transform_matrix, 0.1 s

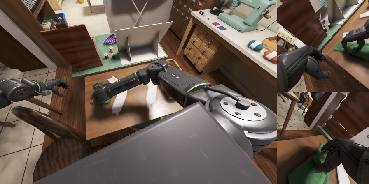R 536 83 37, 21 11 -97, 95 23 23, 44, tips 12 11 104, 18 67 106, 3 68 105, -10 68 102, -23 69 92. L 536 232 152, -4 -9 -99, -91 41 -1, 40, tips 12 -13 104, 17 -65 105, 3 -65 105, -10 -66 102, -23 -68 91. Base. Head -25 59. Camera 115 -27 607, 46 -22 -86, -42 -91 0
right matrix: -0.246 0.945 0.215 0.536 0.968 0.227 0.109 0.083 0.055 0.235 -0.970 0.037; gripper: 0.044; thumb: 0.012 0.011 0.104; index: 0.018 0.067 0.106; middle: 0.003 0.068 0.105; ring: -0.010 0.068 0.102; little: -0.023 0.069 0.092
left matrix: -0.410 -0.911 -0.037 0.536 -0.906 0.412 -0.094 0.232 0.101 -0.005 -0.995 0.152; gripper: 0.040; thumb: 0.012 -0.013 0.104; index: 0.017 -0.065 0.105; middle: 0.003 -0.065 0.105; ring: -0.010 -0.066 0.102; little: -0.023 -0.068 0.091
base: 0.000 0.000 0.000
head: -0.434 1.037

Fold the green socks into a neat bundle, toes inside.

right matrix: -0.267 0.944 0.194 0.565 0.962 0.251 0.107 0.081 0.053 0.215 -0.975 0.039; thumb: 0.013 0.011 0.104; little: -0.023 0.070 0.092
left matrix: -0.408 -0.912 -0.035 0.537 -0.907 0.410 -0.095 0.232 0.101 -0.007 -0.995 0.152
head: -0.433 1.037
